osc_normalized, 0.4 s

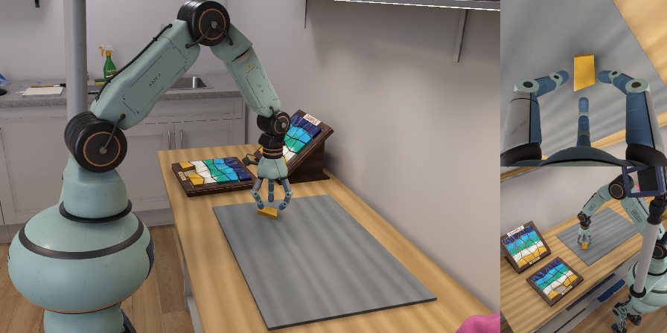R 463 127 52, 0 -1 -100, 97 23 0, 52, tips 0 -34 147, 29 17 147, -30 17 146. Base. Camera 49 -1074 654, 26 90 -36, 96 -27 1

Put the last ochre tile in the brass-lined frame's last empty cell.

[-0.001, -0.001, -0.126, 0.000, 0.000, 0.000, 0.40, 0.000, 0.032, 0.000, -0.032, -0.020, 0.000, 0.025, -0.013, 0.000, 0.000, 0.000, 0.000]
